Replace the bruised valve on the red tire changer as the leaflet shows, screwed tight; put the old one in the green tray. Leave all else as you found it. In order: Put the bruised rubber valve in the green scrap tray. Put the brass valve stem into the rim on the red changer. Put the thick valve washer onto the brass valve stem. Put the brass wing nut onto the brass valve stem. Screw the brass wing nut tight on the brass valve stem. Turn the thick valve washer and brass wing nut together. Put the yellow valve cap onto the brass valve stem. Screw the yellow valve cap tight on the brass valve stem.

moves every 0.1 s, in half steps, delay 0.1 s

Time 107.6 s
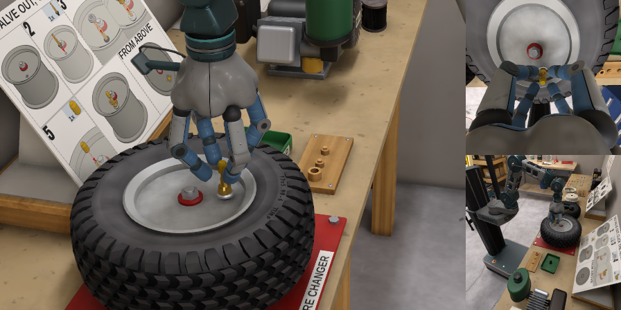C532 R487636461500600500586500551029t500476658i525500657m500524657r476500657e551547436

R500498500500390500500
R500500500500390500500
R500500500500390500500
R500500500500392500500
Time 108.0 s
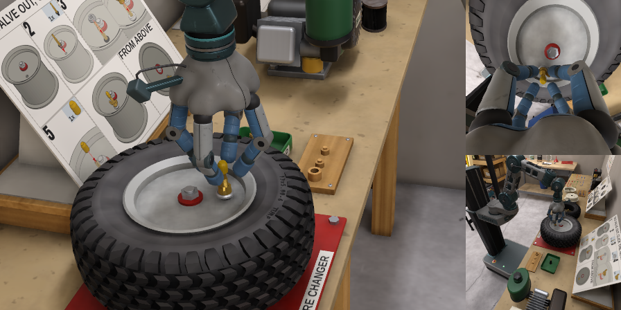C532 R487636460500600500522500598029t500476658i525500657m500524657r476500657e552547438

R500498500500392500500
R500498500500390500500
R501498502500390500500
R501500502500390500500
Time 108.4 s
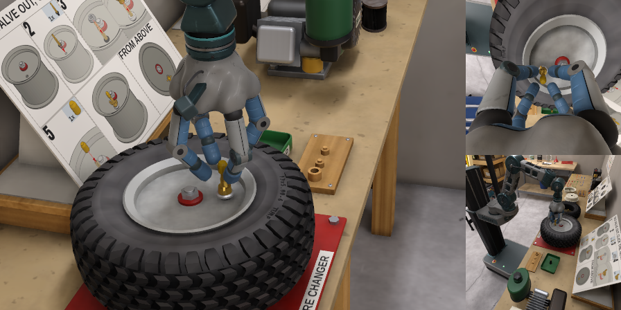C532 R487636460500600500444500583029t500476658i525500657m500524657r476500657e553547441

R500500500500390500500
R499500498502392499500
R500498500502394499500
R500498500500398500500
